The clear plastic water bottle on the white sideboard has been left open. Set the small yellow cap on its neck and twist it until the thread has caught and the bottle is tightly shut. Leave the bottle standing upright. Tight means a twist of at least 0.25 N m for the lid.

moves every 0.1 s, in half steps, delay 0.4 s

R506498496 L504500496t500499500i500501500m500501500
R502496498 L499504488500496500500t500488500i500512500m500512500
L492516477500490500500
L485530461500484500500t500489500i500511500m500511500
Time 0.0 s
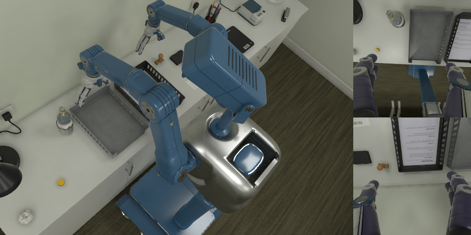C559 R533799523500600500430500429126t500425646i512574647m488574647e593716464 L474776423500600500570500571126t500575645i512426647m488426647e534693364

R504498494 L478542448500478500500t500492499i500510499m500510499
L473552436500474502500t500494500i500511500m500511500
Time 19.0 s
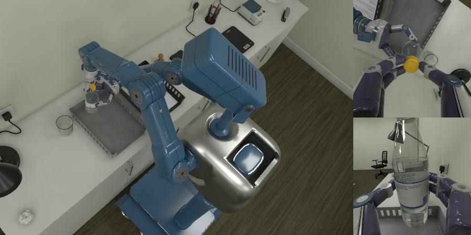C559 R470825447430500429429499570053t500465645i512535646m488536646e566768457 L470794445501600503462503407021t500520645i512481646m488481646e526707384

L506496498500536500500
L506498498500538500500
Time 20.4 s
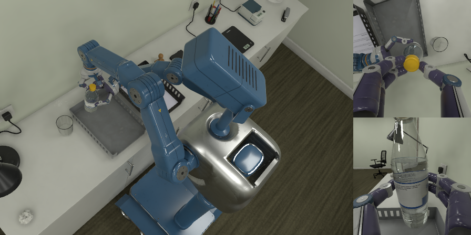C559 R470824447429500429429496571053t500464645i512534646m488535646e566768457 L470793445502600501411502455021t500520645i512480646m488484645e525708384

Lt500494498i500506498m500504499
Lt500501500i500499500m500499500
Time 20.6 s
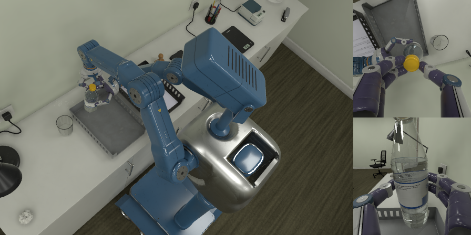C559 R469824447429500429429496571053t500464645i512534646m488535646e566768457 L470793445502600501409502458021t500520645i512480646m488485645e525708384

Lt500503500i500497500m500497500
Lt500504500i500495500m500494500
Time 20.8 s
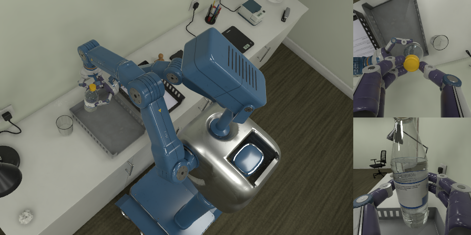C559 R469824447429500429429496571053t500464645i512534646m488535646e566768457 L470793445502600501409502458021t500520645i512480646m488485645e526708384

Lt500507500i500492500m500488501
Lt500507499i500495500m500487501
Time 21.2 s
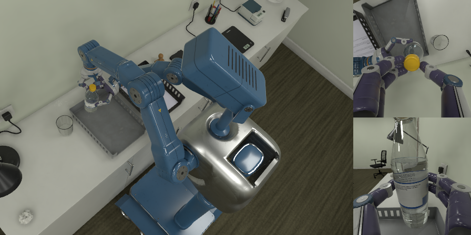C559 R470825447429500429429496570053t500464645i512534646m488535646e566768457 L470794445502600501409502458024t500522646i512478647m488485645e525708384

R513498489494498494500 Lt500499500
R515498489493500492500 Lm500501500
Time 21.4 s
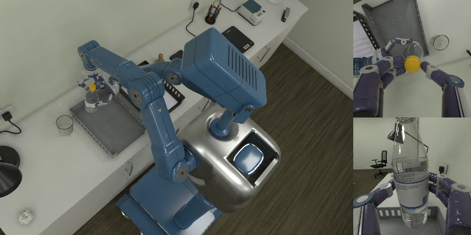C559 R470825447430500429429498570053t500464645i512534646m488535646e566768457 L470794445502600501409502459032t500526646i512475647m488479645e525708384

R515498487493500492500
hold
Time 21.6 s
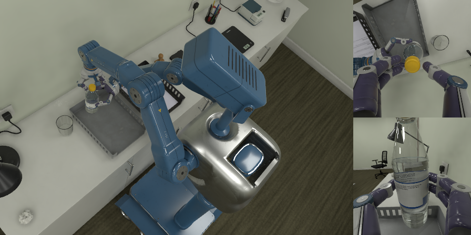C559 R470825447430500429429499570053t500464645i512535646m488535646e566768457 L470794445502600501409502459041t500530645i512472647m488472646e526708384

hold
hold
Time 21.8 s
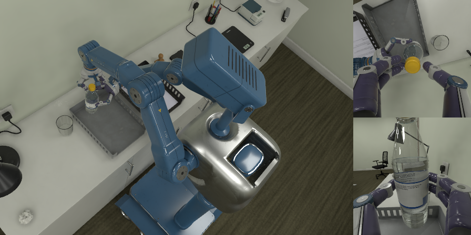C559 R470825447430500428428501570053t500464645i512535646m488535646e566769457 L470794445502600501409502459040t500529646i512472647m488472647e526708384

R511496491502500502500 L502500498t500495500i500505500m500505500
R511496491504500504500 L500504498
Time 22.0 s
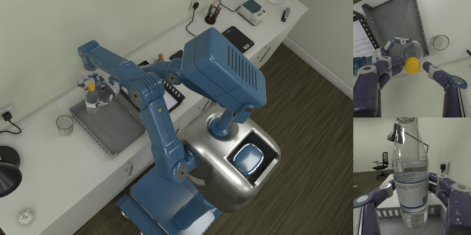C559 R471825447430500428429504570053t500464645i512535646m488535646e566768457 L470794445502600501409502459040t500529645i512472647m488472647e526708384

Lt500495500i500505500
Lt500495500i500505500m500505500
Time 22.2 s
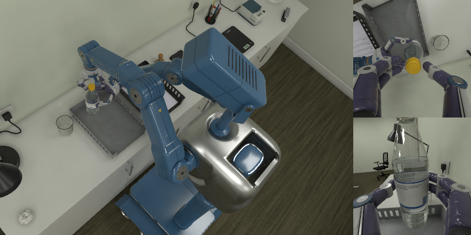C559 R471826446430500428428505570053t500464645i512535646m488535646e566768457 L470794445502600501409503459040t500529645i512472647m488472646e526708384

Lt500495500i500505500m500505500
Lt500495500i500505500
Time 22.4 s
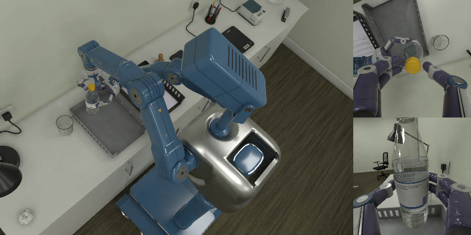C559 R471826447430500428428503570053t500464645i512535646m488535646e566768457 L470794445502600501409502459038t500528645i512473647m488473646e525708385

Lt500501500i500501500m500505500
L504498496500502500500t500495498i500504499m500503499
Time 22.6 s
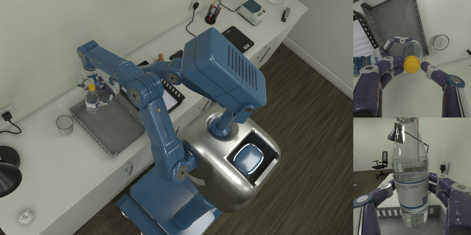C559 R471825447430500428428501570053t500464645i512535646m488535646e566768457 L469795445502600501409503459031t500525645i512477647m488476646e525708385

L504498496500514500500t500485494i500511496m500510496
L506498496502526500500t500475489i500518493m500516493
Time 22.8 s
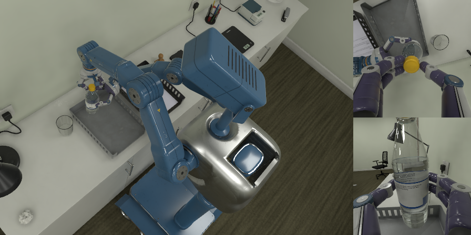C559 R471825447430500428428501570053t500464645i512535646m488535646e566768457 L469795445502600501409503459026t500522646i512479647m488479647e525708385

L506496498502530500500t500474488i500520492m500518493
L506496498500530500500
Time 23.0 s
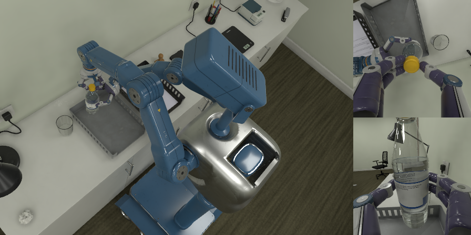C559 R471825447430500428428501570053t500464645i512535646m488535646e566768457 L469795445502600501409502459025t500522646i512479647m488480647e525708385

L506498496500520500500t500476489i500520492
hold
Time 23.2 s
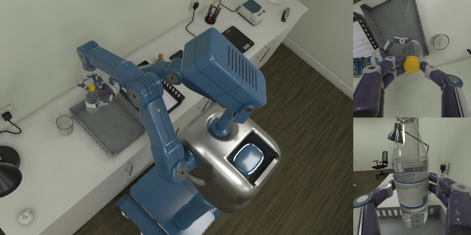C559 R471825447430500428428501570053t500464645i512535646m488535646e566768457 L469795445503600501407503463024t500521645i512480647m488481646e525709385

hold
hold
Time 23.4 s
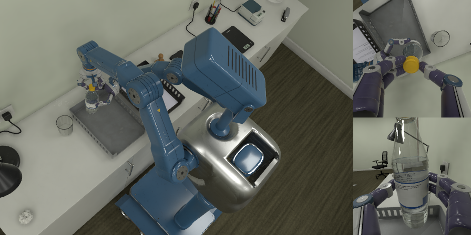C559 R470825447430500429429501570053t500464645i512535646m488535646e566768457 L469795445503600501404503473022t500520645i512480646m488482646e525709385

Rt500520495i500485497m500484497
Rt500507499i500495499m500495499
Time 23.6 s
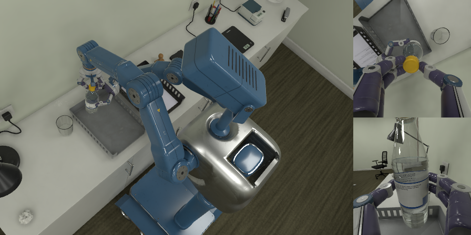C559 R470825447430500429429500570053t500464645i512534646m488535646e566768457 L469795445503600501402503481021t500519644i512480646m488482646e524709385

Rt500499500i500501500m500501500
Rt500497500i500503500m500503500
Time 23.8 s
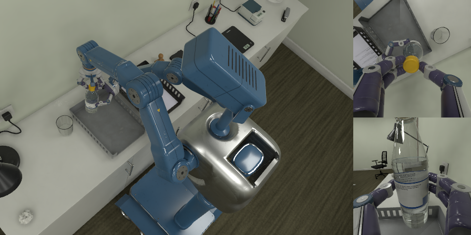C559 R470825447430500429429500570053t500464645i512534646m488535646e566768457 L469795445503600501402503481021t500519644i512480646m488482646e524709385

Rt500496500i500505500m500505500
Rt500491500i500512500m500511500
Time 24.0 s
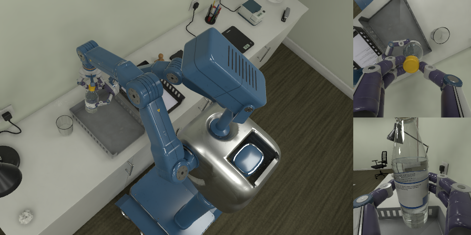C559 R470825447430500429429500570053t500464645i512535646m488535646e566768457 L469795445503600501402503481021t500519644i512480646m488482646e524709385

Rt500490500 Lt500482493i500516494m500513495
Rt500493500i500507500m500506500 Lt500484494i500515495m500511496
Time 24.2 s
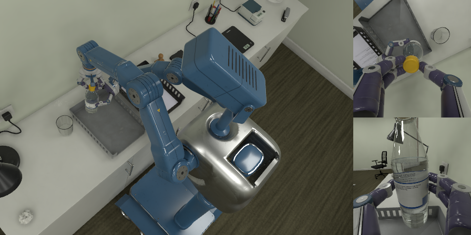C559 R470825447430500429429500570056t500462645i512535646m488536646e566768457 L469795445503600501402503481021t500519644i512480646m488482646e524709385

Rt500498500i500502500
hold
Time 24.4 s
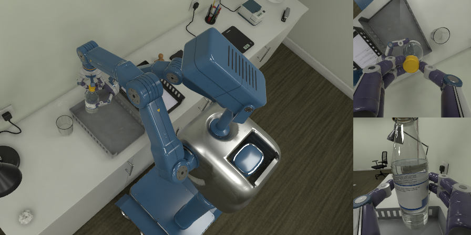C559 R470825447430500429429500570061t500460645i512538646m488538646e566768457 L469795445503600501402503481021t500520645i512480646m488482646e524709385

L504494496
L495494486
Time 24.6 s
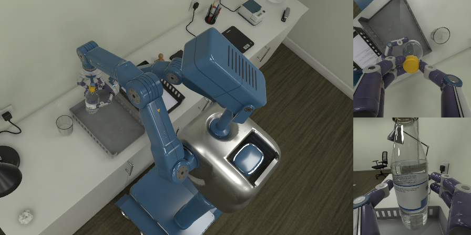C559 R470825447430500429429501570074t500454645i512545646m488545646e566768457 L469795445503600501402503481022t500520645i512480646m488482646e524709385

L484494475t500482493m500513496
L473494466
